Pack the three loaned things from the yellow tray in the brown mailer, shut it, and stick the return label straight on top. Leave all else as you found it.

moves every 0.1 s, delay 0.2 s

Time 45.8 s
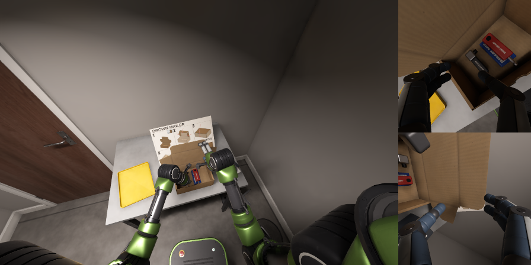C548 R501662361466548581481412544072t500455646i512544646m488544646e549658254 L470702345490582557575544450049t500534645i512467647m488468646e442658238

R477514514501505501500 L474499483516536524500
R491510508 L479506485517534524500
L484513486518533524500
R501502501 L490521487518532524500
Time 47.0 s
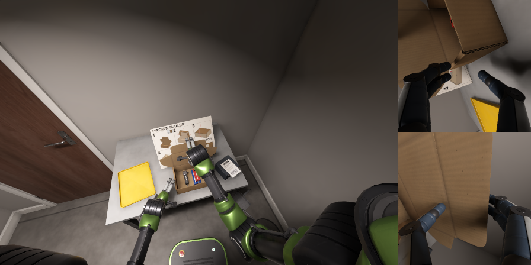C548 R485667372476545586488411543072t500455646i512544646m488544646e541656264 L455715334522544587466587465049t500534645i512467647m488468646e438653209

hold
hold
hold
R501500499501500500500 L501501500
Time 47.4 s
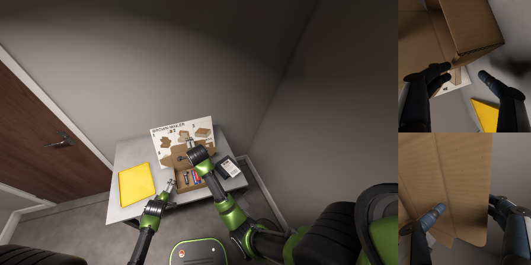C548 R485667371476545586488411543072t500455646i512544646m488544646e541656264 L455715334522544587466587465049t500534645i512467647m488468646e438653209

R501500499503501500500 L501502500
R502501499505501501500 L501504501
R502502499507501502500 L501505502501501500500
R503503498511501503500 L501505502
R503503496515501504500 L501504501
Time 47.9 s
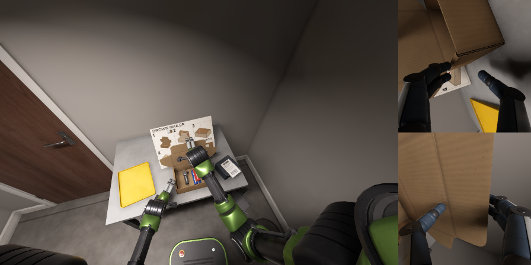C548 R485667372476542588489409540072t500455646i512544646m488544646e543657262 L455716335522544587466587465049t500534645i512467647m488468646e438654210

R503503493518500505500 L501503500
R503503492520500505500 Li500502500
R503504492521500505500 Li500503500
R503505491521500505500 Li500504500
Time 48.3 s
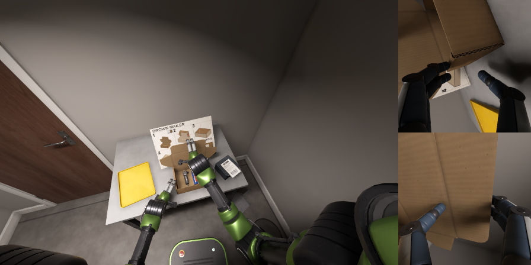C548 R485668371476527593493404526072t500455646i512544646m488544646e547658256 L455718335523543587466587466051t500534645i512465646m488468646e438654210

R503508489519500505500
R504511487518499505500 L501501500499500500500i500505500
R504517484513499504500i500498500m500498500
R505523481509499503500 Li500506500
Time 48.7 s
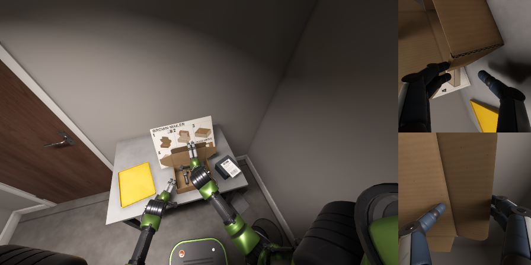C548 R486669368475503597499400503073t500455645i512545647m488545647e553658248 L455718336523543587466588466051t500534645i512464646m488468646e438654211

R505530481504500501500i500495500m500495500 L500501500
R505534484t500504500i500495501m500495501 Li500507500
R505538489t500511499i500489501m500489501
R503537494t500519497i500483500m500483500
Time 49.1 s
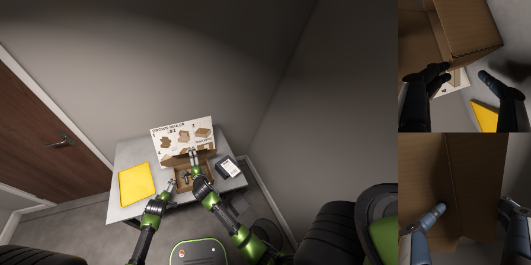C548 R487674363474489596503401489079t500455645i512552646m488552646e558658242 L455718336523543587466587465051t500534645i512465647m488468646e438654212

R502537499t500495500i500494500m500494500 Li500507499
R500535503i500497500m500497500 Li500508499
R500530505
R499522506 Li500508499
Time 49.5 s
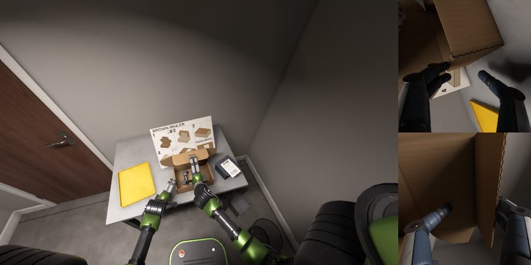C548 R488688359474489596503401489065t500464645i512545646m488545646e559658241 L455718336523543587466588466050t500534645i512465647m488468646e438654211

R500513505i500495500m500495500
Ri500494500m500494500 Li500509499
R501503502i500493500m500493500
hold
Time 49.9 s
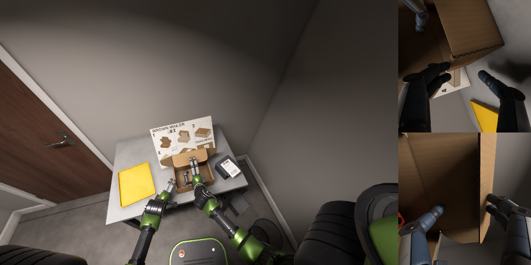C548 R488694361474489596503401489075t500455645i512547646m488547646e557658243 L455717336523543587466588466050t500534645i512466647m488468646e438654211

R501502501i500493500m500493500 Li500509499
Ri500493500m500493500
Ri500493500m500493500
L500500500500500500500i500510499
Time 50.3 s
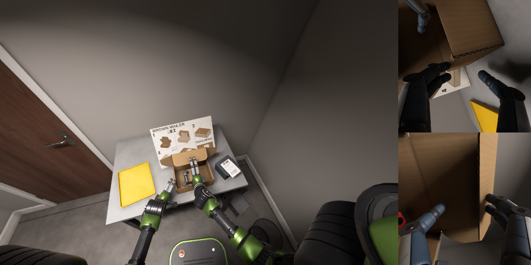C548 R488694361474489596503401489073t500455645i512545647m488545647e557658243 L455717336523543587466588466050t500534645i512466647m488468646e438654211

hold
hold
hold
Rm500496500
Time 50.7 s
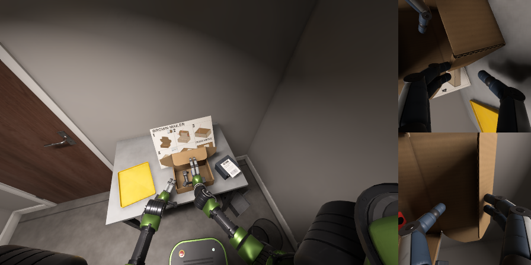C548 R488695361474489596503401489071t500455645i512543647m488543647e557658243 L455717336523543587467588466049t500534645i512467647m488468646e438654211

R501499500t500495500i500502500m500502500 Lt500506500i500502499m500494500
R502494498501501500500i500503500m500503500 Lt500514500i500491500m500485500
R503486495502500500500i500504500m500504500 Lt500515500i500486500m500484500
R506474494i500502500m500503500 L500498499i500485500m500489500
R513465496500499498500i500502500 L498492500t500505500
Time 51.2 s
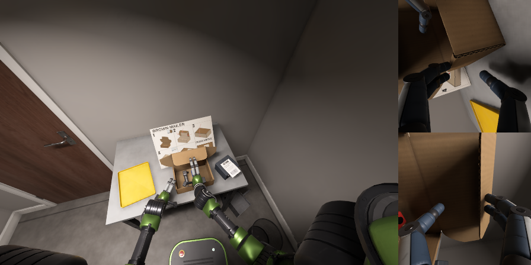C548 R488694360474489596503401489077t500452645i512545647m488545647e557658243 L455717336523543587466588466059t500540645i512466646m488462647e438654211

R526463502495497494500m500501500 L493480501499500500500i500495500
R540468509489494489500m500501500 L487468505497500499500
R551478516484490486500 L480454512496499497500
R555486522481487484500 L475447520494498495500
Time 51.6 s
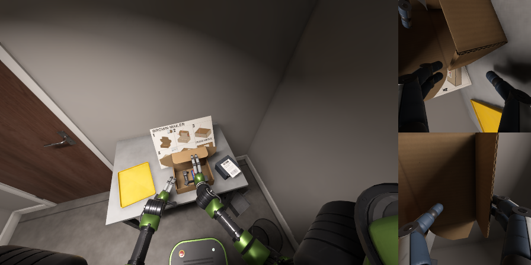C548 R494682360472492596499400491081t500450645i512548647m488548647e561657235 L454714336523544587466587465081t500550645i512451647m488452647e440654210

R555495528479485484500 L471444530492497494500
R552500533478484485500 L470446540489496493500
R547505539477483486500 L473456552487496493500
R540508542477483487500 L478467561486496494500
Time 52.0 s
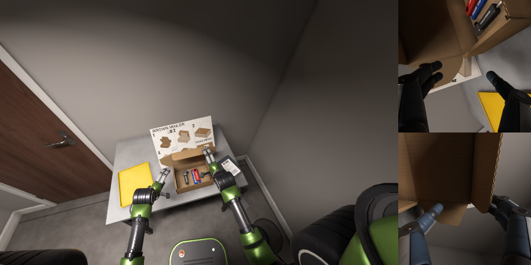C548 R511679367461516591482402510081t500450645i512548647m488549647e556657236 L446698342524548584471586459082t500550645i512451647m488451647e443656217

R527510545476484490500 L487481564487496495500
R512509546476485493500 L494490559490497496500
R497507543478488495500 L500496544493498497500
R487504537482491497500 L502497527
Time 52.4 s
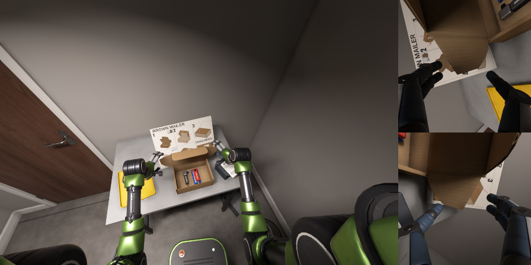C548 R526683382447549569462413533081t500450645i512548647m488549647e551656268 L438685364524560576481580443082t500550645i512451647m488451647e440657251

R484501526 L501498512
R487499516495498499500
R492499507
hold
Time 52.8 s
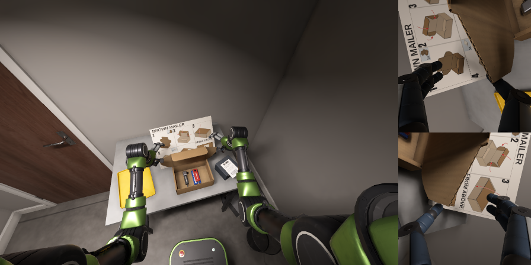C548 R522685393443562553456422544081t500450645i512548647m488549647e550650285 L438685373524563573483577439082t500550645i512451647m488451647e439655258

hold
hold
hold
hold
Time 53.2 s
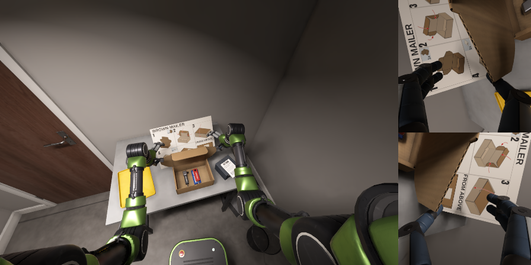C548 R520685396443563552455423545081t500450645i512548647m488549647e549649289 L438685374524563574483577439082t500550645i512451647m488451647e439655260

hold
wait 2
L501499498
hold
hold
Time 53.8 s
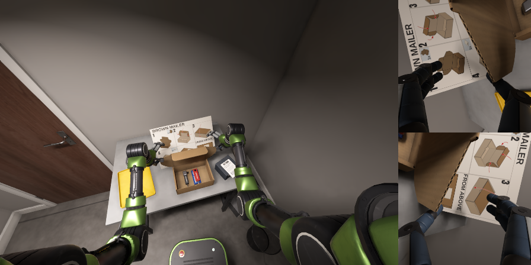C548 R520685396443563552455423545081t500450645i512548647m488549647e549649289 L438685373524563574483577439082t500550645i512451647m488451647e439655259

hold
R498499499500500501500 L501499499500499500500
R495499497 L503499499
R492498492 L507499495
R491498485 L511499490
R493498474 L516499481
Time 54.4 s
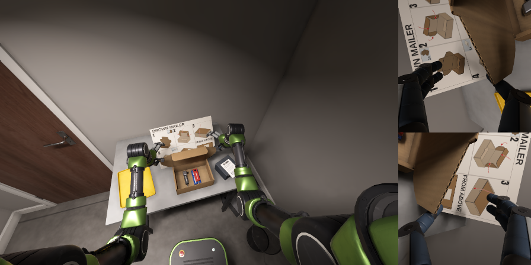C548 R519685395443563552456422545081t500450645i512548647m488549647e549649289 L439685373524563574484577439082t500550645i512451647m488451647e439655259

R494499466 L520499473
R493500461 L525499470
R489501462 L528500472501499499500
R486501466500500501500 L529501477
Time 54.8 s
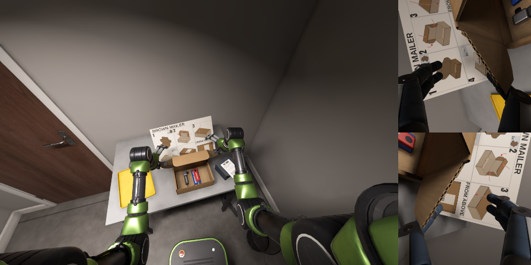C548 R517684385443563552455423545082t500449645i512548647m488549647e549653279 L445685365524563574483577439082t500551645i512451647m488451647e441657251

R485502471 L527502482
R486502477501500501500 L523502488501500500500
R486502481502500501500 L520502491502500500500
R488502484504500501500t500501501 L518503492504500501500t500499501
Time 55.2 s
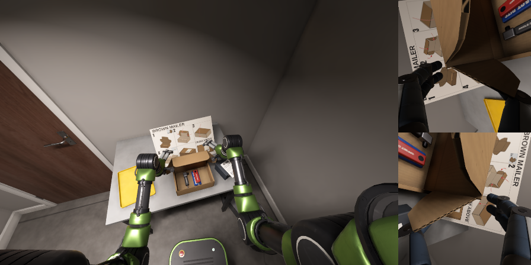C548 R513685376442563552456422544082t500449645i512548647m488549647e548655272 L454685360524563574484578439082t500551645i512451647m488451647e442658246

R490503484506500502500 L516503491506500501500
R495504483510500503500 L512504488510500502500
R499506483513500505500 L509506485514500503500
R502508482516500505500 L507507483517500504500
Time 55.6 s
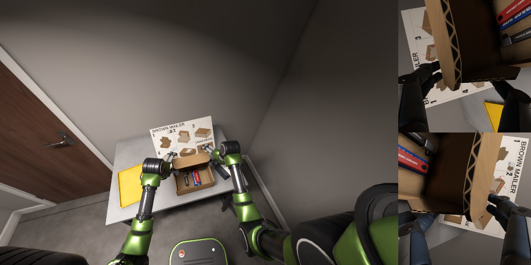C548 R509686370441558556457419539081t500450646i512548647m488549647e549657262 L460686356522558578482581445081t500549646i512451647m488451647e442658238

R503508482517500506500 L506508483518500504500t500500499
R504509482518501506500 L505509483518500504500
R504510483518501506500t500498500i500502500m500502500 L504510483518500504500t500501499
R504511484518501505500t500498499 L504511483518500505500
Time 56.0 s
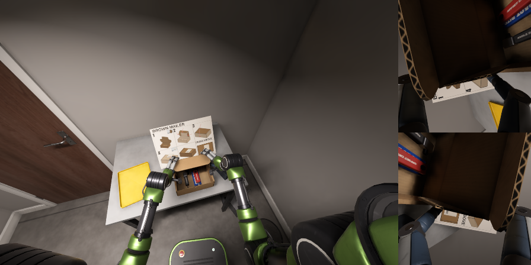C548 R510688365438542566462410522081t500450646i512548647m488549647e552658247 L462689352520542588478590462081t500549645i512450647m488451647e439657224

R504512485518500505500t500495499i500504500m500503500 L504512484518500505500
R504513485518500505500i500503500m500503500 L504514485518500505500i500502500
R504513486517500505500t500496500m500502500 L503514486518500504500
R507509486514501504500 L503513488516500504500i500503500
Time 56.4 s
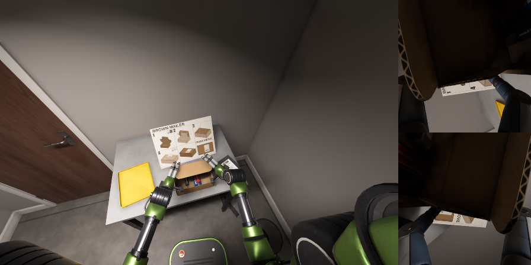C548 R511692360436524573467406502088t500447645i512552647m488551647e554657234 L463692347517524596472594482083t500550645i512449647m488451647e435655214

R510505486511501503500 L502511490513500503500t500500501
R511500488 L501508493509500502500i500504500
R510497490503500501500t500501500 L500505495
Rt500502500 L500503497503500501500i500504500
